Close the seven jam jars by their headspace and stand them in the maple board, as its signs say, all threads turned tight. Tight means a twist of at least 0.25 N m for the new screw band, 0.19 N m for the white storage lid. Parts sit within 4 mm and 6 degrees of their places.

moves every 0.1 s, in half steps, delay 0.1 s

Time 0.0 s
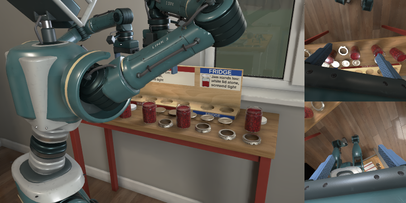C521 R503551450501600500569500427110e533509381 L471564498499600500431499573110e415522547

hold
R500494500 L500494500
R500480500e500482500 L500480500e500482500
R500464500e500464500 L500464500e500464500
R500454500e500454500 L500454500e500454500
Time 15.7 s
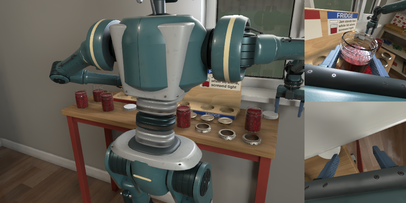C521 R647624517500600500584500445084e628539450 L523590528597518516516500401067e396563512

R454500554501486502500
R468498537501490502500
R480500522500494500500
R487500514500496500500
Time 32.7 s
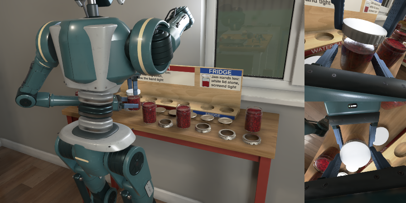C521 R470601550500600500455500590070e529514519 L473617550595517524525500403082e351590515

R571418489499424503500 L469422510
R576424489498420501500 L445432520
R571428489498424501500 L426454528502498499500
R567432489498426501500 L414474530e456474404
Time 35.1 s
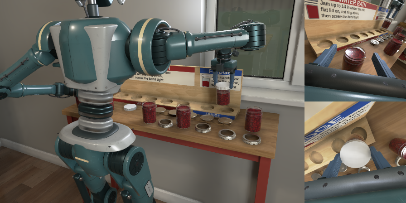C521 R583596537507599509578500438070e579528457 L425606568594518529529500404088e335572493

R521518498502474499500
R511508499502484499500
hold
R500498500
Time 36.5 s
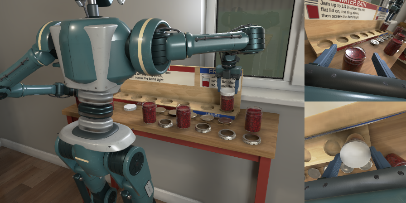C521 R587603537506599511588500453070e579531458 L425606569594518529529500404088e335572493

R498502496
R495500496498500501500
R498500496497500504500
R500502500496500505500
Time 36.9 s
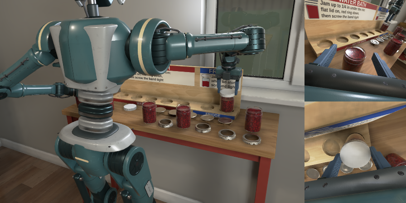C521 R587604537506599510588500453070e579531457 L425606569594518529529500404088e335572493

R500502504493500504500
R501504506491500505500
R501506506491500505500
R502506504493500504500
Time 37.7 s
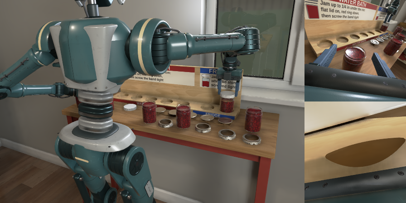C521 R587607539500600501588500453070e578533465 L425606568594518529529500404088e335572493

hold
hold
hold
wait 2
R496486497500498500500
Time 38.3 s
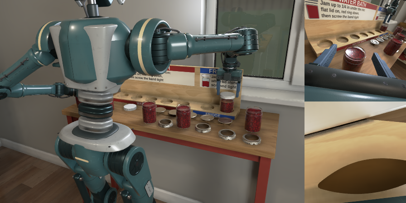C521 R588608539500600500588500453081e577533466 L425606568594518529529500404088e335572493

R493470495500494500495
R474458485500486500500
R453456471500476500500
R429472456500466500500
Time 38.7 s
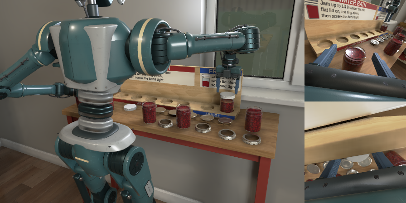C521 R585603537500600500591500458076e578531463 L425606569594518529529500404088e335572493

R413496447500458500500
R414526448500456500500e504504464
R424552454500458500500e501506477
R444574467498468501500
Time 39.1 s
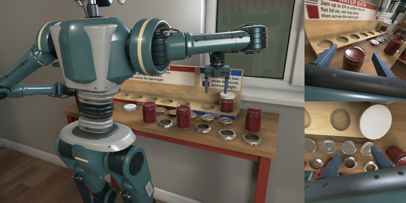C521 R568602527501600500599500486076e579530453 L425606568594518529529500404088e335572493

R464584479499480503500
R483574489501490502500
R495556496500496500500
R500536500
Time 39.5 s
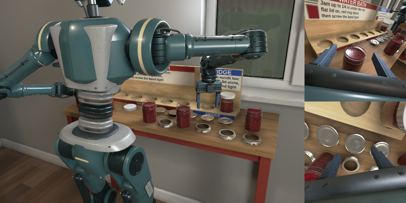C521 R559619521500600500600500504076e579535455 L425606569594518529529500404088e335572493

R500522500
hold
R500502500
hold
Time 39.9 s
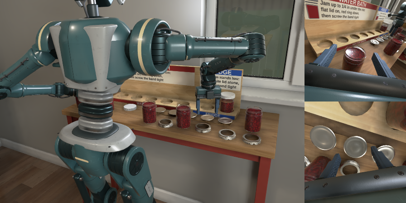C521 R559624521500600500600500504076e579537455 L425606568594518529529500404088e335572493

hold
R500510504 L509514500
R501522506 L521528500
R503526505 L528542506
R502524504 L532552508
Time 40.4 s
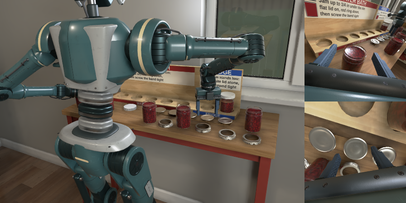C521 R559626522500600500600500504076e579538457 L427609568594518529529500404088e336574494

R500518500 L532552508
R500510500 L530544509500498500500
L520532508
R500500500500500500486 L511520503500500500469
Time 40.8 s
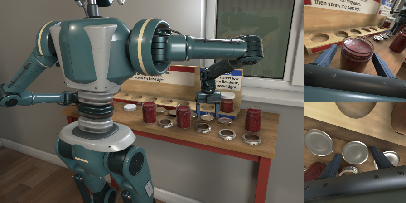C521 R559630523500600500600500504076e579539458 L434619570594517529529500404088e342583497

hold
R500500500 L501502502
hold
hold
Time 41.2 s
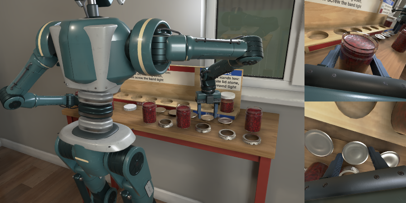C521 R559630523500600500600500504065e579539458 L436622570594517529529500404068e344585498

hold
R500498500500500500497 L500498500
R496486500 L507486496500506500500
R487468505500496500500 L518472488500514500500
R466446513500490500500 L537460476500526500500
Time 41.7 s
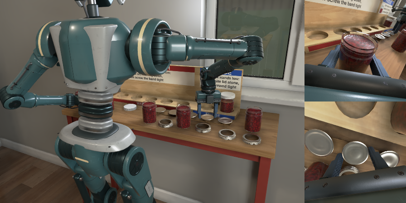C521 R559629523500600500600500504065e579539458 L436621570595517527528500404068e343584499

R447428519500486500500 L553460463500536500500
R429418524500482500500 L562472455500542500500
R421414526500478500500e495466541 L568488453500542500500
R417418528500476500500e488462554 L569496452500542500500
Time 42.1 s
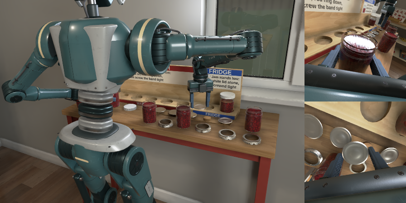C521 R548614526500600500599500514064e578534461 L447614563598518503503500400067e342582511

R414428530501476502500e483466561 L568500453500542500500
R404454533499478503500 L565508456500540500500
R394478536498478501500 L561516461500534500500
R388494537500478500500 L554522469500520500500
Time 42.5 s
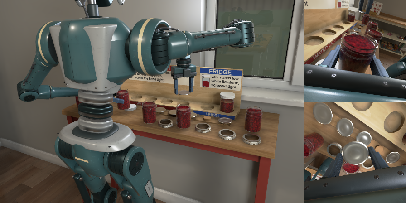C521 R529599533500600500595500531064e575527474 L462614553595518472472500404067e351587525

R385498539501478502500 L547524477499508498500
R385500539501478502500 L534518484
R385500539501478502500e428500590 L520508491
R385500539500478500500 L508502498
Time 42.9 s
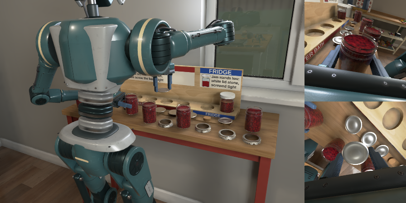C521 R504598541500600500589500546064e563528496 L472619547591517463463500407067e360593528

R385500539500478500500
R388502537501478502500 L500496500
R398506534501480502500
R421512526501484502500
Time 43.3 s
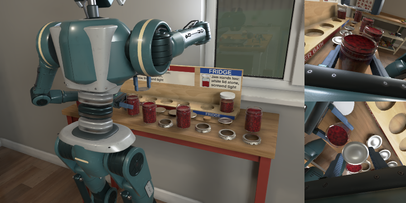C521 R479599549500600500580500561064e544529513 L473620547591517463463500407067e361594528

R446518517501488502500
R470518511501492502500
R485514506500496500500
R495508503502498499500
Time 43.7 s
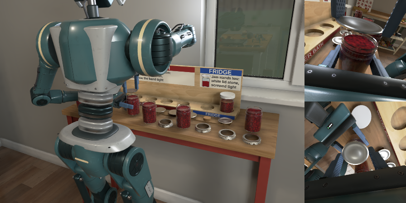C521 R466602553500600500573501568064e533532520 L473620547592517463463500407067e361594528

hold
hold
hold
hold
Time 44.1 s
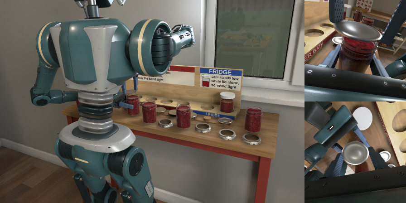C521 R465603554500600500573500569064e532533520 L473620547592517463463500407067e361594528

R505506493
R510514485
R509518484
R509516486
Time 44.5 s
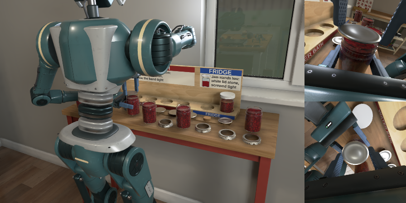C521 R466605552500600500573500569064e533533519 L473620547592517463463500407067e361594528

R505514493
R501510497
R500504500
R500500500500500500510
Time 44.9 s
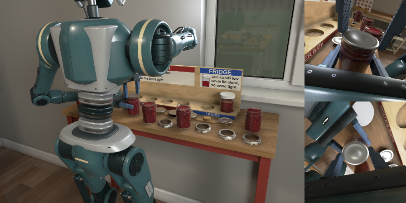C521 R467608551500600500573500569064e534535519 L473620547592517463463500407067e361594528

R500500500
hold
hold
R500498500
R504484495
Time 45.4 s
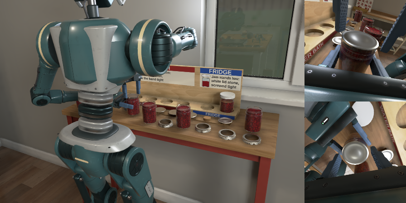C521 R467608551500600500573500569074e534535519 L473620547592517463463500407067e361594528

R512470489
R535464472500498500500
R557466454500496500510
R577478436500496500500
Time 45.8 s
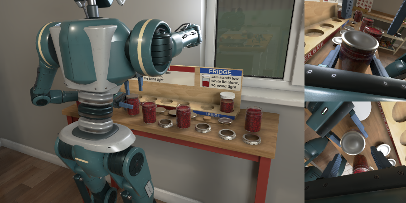C521 R475601545500600500572500570075e543530514 L473620547592517463463500407067e361594528

R591492424
R596500420500496500500e590482418
R594506421 Le500492504
R586526427499496498500
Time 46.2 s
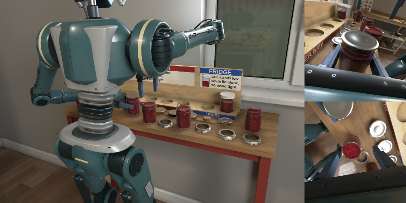C521 R492600530499600501570500571084e558528502 L473620547592517463463500407067e361594528

R577550436499496498500
R558572451
R539584466
R520578482499498498500
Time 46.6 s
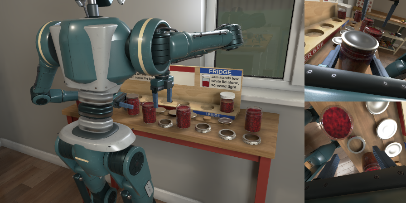C521 R507612518499600500569500573084e570531485 L473620547592517463463500407067e361593528

R508560494
R500538500
R498522501
R500510500
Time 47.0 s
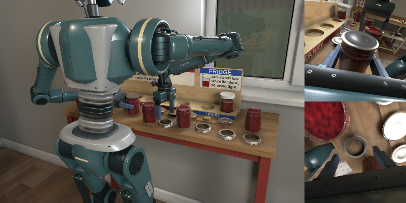C521 R509624517500600500568500573084e570539484 L473620547591517463463500407067e361593528

hold
hold
R500516500
R498532501
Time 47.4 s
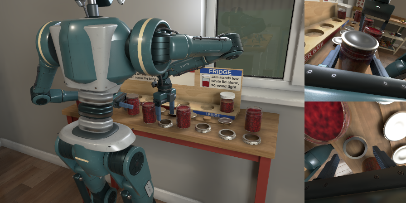C521 R509624517500600500568500573084e570540484 L473620547591517463463500407067e361593528

R498540501
R500536500
R500526500
R500514500500500500477
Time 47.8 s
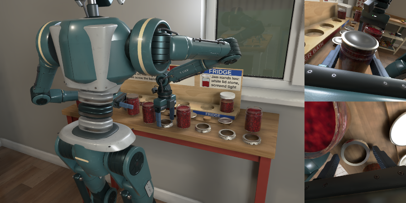C521 R509632517500600500568500573084e569544485 L473620547592517463463500407067e361593528

hold
hold
hold
R500498500
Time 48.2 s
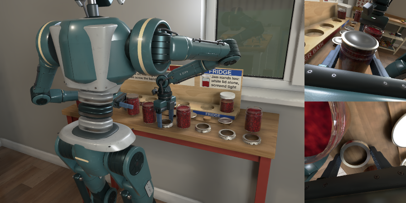C521 R509634517500600500568500573072e569545485 L473620547592517463463500407067e361593528

R500484500
R500464500
R500432500
R498406501
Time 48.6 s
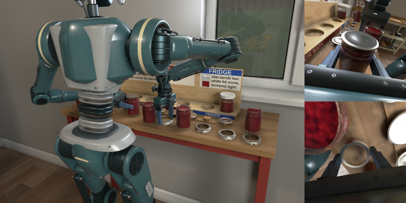C521 R509628517500600500568500573072e569543485 L473620547592517463463500407067e361593528

R489394508
R476396519498498501500
R456404537
R439416551500496500500
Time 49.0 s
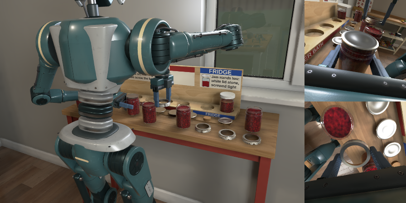C521 R505606520500600500568500574072e570531485 L473620547592517463463500407067e361593528

R426438562e442464578 L500498500
R420462567500498500500e430480582
R413484571501496502500e422494580
R411500575501496502500
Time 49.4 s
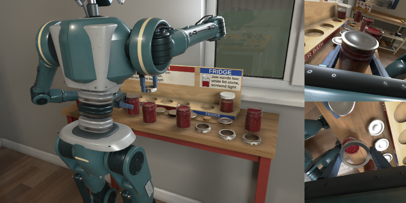C521 R489594534500600499566500575072e558524501 L473620547591517463463500407067e361593528

R413516571
R425532563501498502500
R445542545
R464540530500498500500
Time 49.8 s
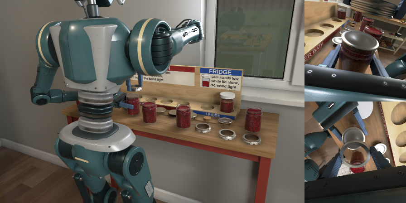C521 R471598548500600499564501576072e540527516 L473620547592517463463500407067e361593529

R480530518
R490516510
R496508505
hold
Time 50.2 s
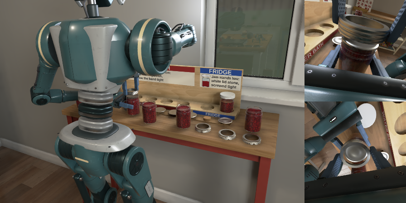C521 R466604551500600499564501577072e533532519 L473620547592517463463500407067e361593529

hold
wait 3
R502500499
hold
hold
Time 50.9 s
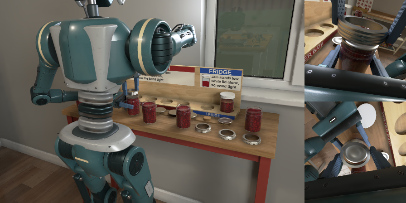C521 R467604551500600499564500577072e533532519 L473620547592517463463500407067e361593528

hold
R502500499
R503504496
R504508495
R506510494
R504510495
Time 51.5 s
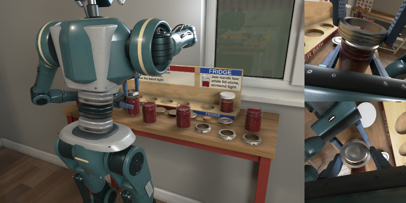C521 R467605551500600499564500577072e534532519 L473620547592517463463500407067e361593528

R501508497
R499508498
R499510498
R500510500
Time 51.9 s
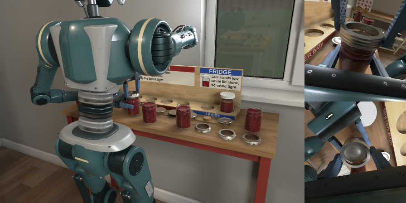C521 R468607550500600499564501577072e534533519 L473620547592517463463500407067e361593528

R500510500
R500508500502508499500
R500504500503530501500 L500498500500496500500
R500502500500558500500 L500498500500492500500
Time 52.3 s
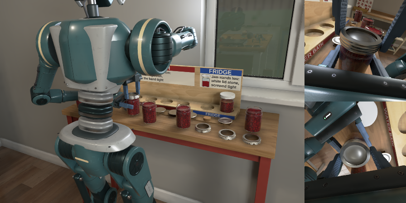C521 R468609550500600500566500576072e534534519 L473620547591517463463500407068e361593528

R500502500500586500500 L501496502500490500500
R500502500499604498500 L501496502500488500500
R500502500499610498500 L501496502500486500500
R500502500499610498500 L501498502499486498500
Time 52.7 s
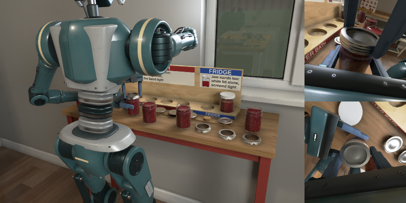C521 R468609550500600500597501526072e535535519 L474620547594517470470500405068e359593526

R500502500499612498500 L501498502499486498500
R500502500499612498500 L499498503500486500500
R500502500499612498500 L499498503500486500500
R500502500499612498500 L499498503500486500500
